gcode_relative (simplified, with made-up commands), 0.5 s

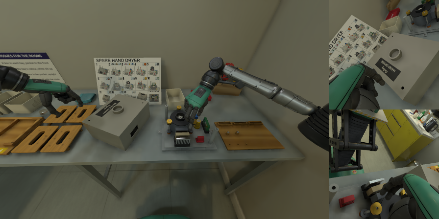R 488 -152 127, 0 0 -100, -64 77 0, 46, tips 15 16 125, 24 78 126, 6 76 125, -10 40 66, -21 40 59. L 485 362 193, 0 -1 -100, -72 70 -1, 39, tips 15 -9 124, 15 -84 126, 7 -43 74, -10 -40 66, -22 -39 60. Base. Camera 145 -3 479, 75 -3 -66, -3 -100 0

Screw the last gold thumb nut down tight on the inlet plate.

T1 G91 G1 X-0.9 Y-0.7 Z0.6 A0.0 B0.0 C0.0 S40.0
T1 M100 (thumb) 0.0 1.7 -0.2
T1 M100 (index) 0.0 -3.0 0.0
T1 M100 (middle) -0.1 -1.4 -0.2
T1 M100 (ring) 0.1 0.3 0.9
